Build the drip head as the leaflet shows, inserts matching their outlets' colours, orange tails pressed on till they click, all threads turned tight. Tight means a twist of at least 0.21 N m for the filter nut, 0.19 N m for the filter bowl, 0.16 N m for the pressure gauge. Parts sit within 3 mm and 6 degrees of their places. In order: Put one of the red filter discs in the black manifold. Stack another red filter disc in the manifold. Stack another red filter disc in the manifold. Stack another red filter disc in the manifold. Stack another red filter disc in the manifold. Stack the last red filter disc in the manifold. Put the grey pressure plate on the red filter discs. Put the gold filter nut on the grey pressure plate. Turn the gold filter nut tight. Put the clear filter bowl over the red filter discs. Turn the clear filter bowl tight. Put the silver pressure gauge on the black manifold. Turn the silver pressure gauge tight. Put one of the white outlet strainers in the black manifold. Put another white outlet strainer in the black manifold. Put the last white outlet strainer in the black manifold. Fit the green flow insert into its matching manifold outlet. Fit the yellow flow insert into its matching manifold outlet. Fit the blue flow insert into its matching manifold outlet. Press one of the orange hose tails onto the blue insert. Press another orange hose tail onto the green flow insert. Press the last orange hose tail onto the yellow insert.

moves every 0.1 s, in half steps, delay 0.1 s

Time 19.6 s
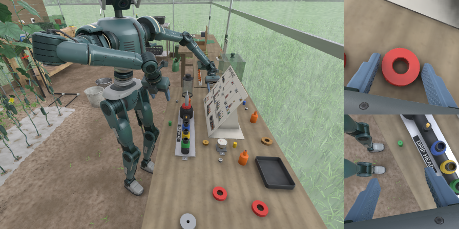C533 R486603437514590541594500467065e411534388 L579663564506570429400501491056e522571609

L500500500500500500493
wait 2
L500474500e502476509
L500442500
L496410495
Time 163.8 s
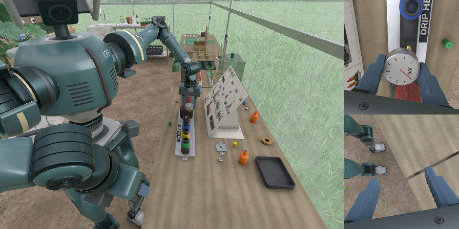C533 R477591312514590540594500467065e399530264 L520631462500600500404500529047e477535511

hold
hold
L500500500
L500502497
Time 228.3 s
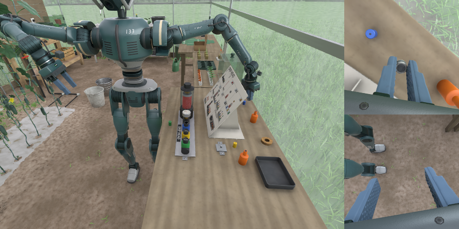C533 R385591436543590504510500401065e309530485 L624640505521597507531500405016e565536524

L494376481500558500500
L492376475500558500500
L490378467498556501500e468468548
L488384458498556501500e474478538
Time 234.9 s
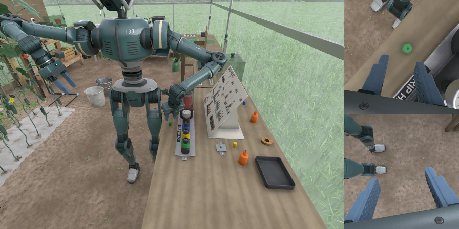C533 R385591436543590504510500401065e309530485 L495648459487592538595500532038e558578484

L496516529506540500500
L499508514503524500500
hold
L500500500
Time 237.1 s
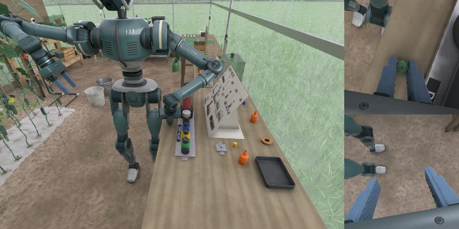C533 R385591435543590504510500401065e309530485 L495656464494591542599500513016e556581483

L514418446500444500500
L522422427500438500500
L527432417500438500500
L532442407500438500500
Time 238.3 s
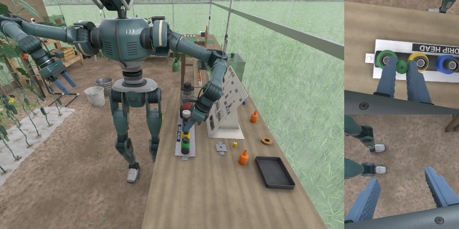C533 R385591435543590504510500401065e309530485 L518633411457590507514499599016e558573480

L505504490
hold
hold
hold
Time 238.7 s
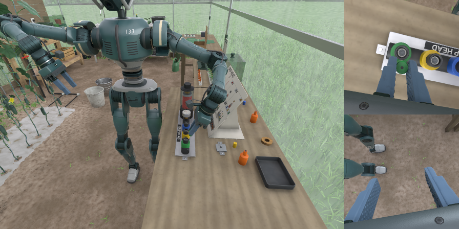C533 R385591436543590504510500401065e309530485 L519634408457590503507499600016e557573480

hold
L484510503
L471520503
L473526502
L483526501499500498500
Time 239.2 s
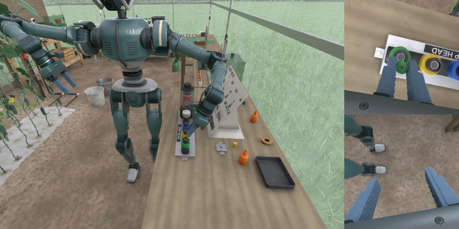C533 R385591436543590504510500401065e309530485 L515636409457590504507499600016e557575479

L493524501
L497522500
L500520500
L501522502
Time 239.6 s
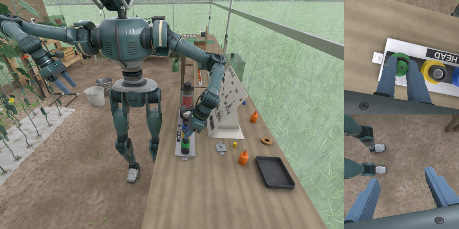C533 R385591436543590504510500401065e309530485 L514641409458591503507500600016e556577479

L501522502500500500500
hold
hold
L501510502
L501502502502500499514
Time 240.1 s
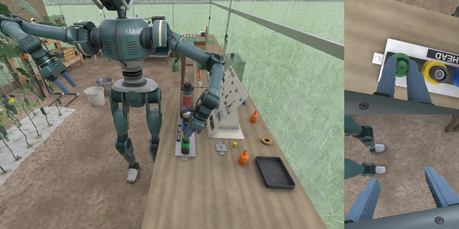C533 R385591436543590504510500401065e309530485 L514641409457590502507501600016e556577479

L501500502
hold
hold
L500496500
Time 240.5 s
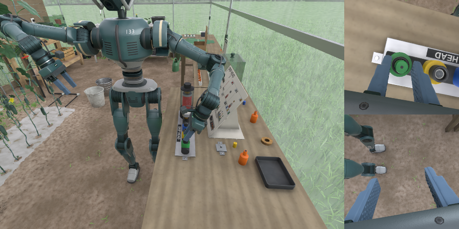C533 R385591435543590504510500401065e309530485 L514641409458591503507500600030e556577479

L500478500
L500458500500496500500
L502452496500476500500
L506456495500456500508
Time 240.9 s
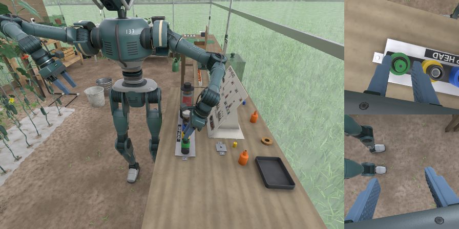C533 R385591435543590504510500401065e309530485 L514635409458591502504500600030e558574481

L513458494500446500500
L522458492500442500500
L531464490501440502500
L538472489501440502500
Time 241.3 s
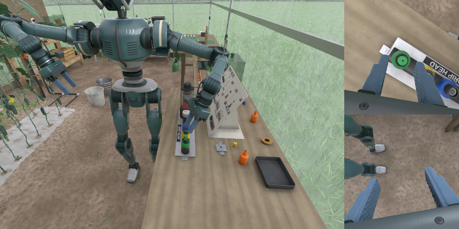C533 R385591436543590504510500401065e309530485 L517627408460591487468500595038e562568486

L546482490500440500500
L551490488500440500500
L553496491500440500500
L554500493500440500500
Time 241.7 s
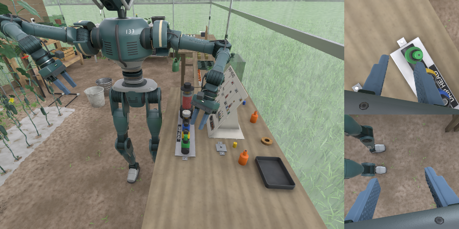C533 R385591436543590504510500401065e309530485 L528622405471591469426500567038e565560494

L554506493500440500500
L553510494500440500500
L551514498500438500500
L551518501500438500500
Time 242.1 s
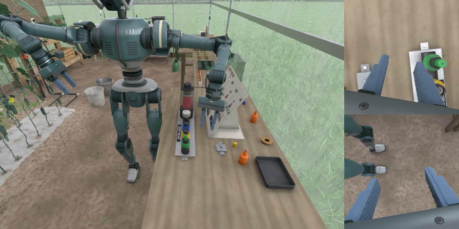C533 R385591436543590504510500401065e309530485 L539624403488591460404500528038e566557497

L549524503500440500500
L549528505500440500500
L546528508498440501500
L545528509498440501500
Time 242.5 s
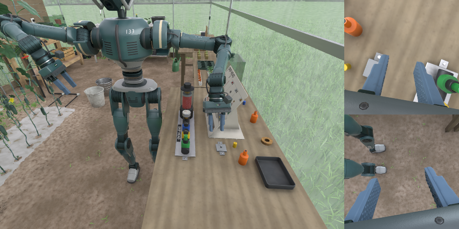C533 R385591436543590504510500401065e309530485 L549628404505591458401500488038e566558497

L542530512500438500500
L543530513500438500500
L543530516500440500500
L541532517500440500500e493516480
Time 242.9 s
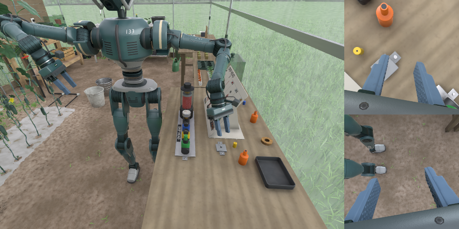C533 R385591435543590504510500401065e309530485 L560636407525591465419499441038e565563495

L540532519500440500500e493518482
L540530519500438500500
L538532523501438502500
L537530521500440500500
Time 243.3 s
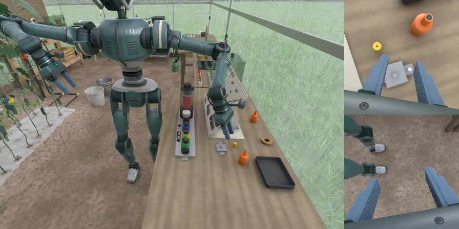C533 R385591436543590504510500401065e309530485 L568643411537591480454500411038e563567491

L535530523500440500500
L534530521500442500500
L528526518500450500500
L522520513500464500500
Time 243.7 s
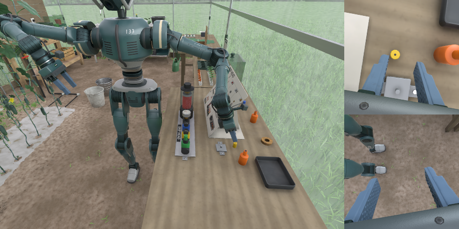C533 R385591436543590504510500401065e309530485 L575648415542591496491500400038e561572487

L512512508500482500500
hold
hold
L500498500500500500500
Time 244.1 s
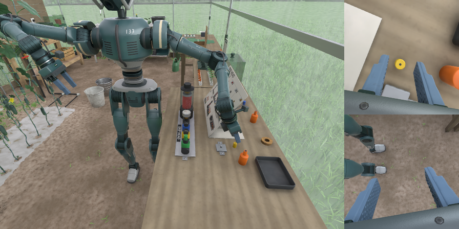C533 R385591436543590504510500401065e309530485 L578651417542591503508500400038e559575486

L500502500
L502518499499500498500
L502538499499500498493
L502546499
L500540500
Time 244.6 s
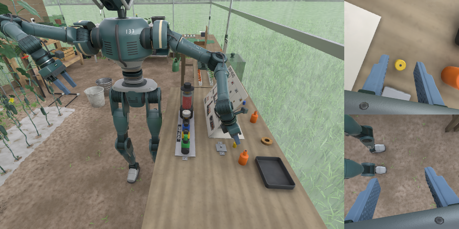C533 R385591436543590504510500401065e309530485 L578655417543590503508499400037e558576485

L500522500
hold
L502500499
L500500500500500500477
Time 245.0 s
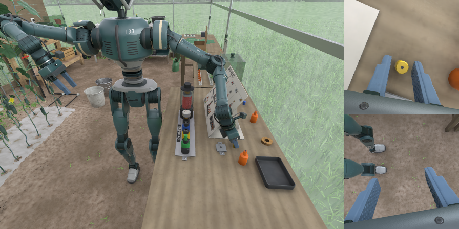C533 R385591436543590504510500401065e309530485 L579661417543590503508499400031e557579484

hold
hold
hold
hold
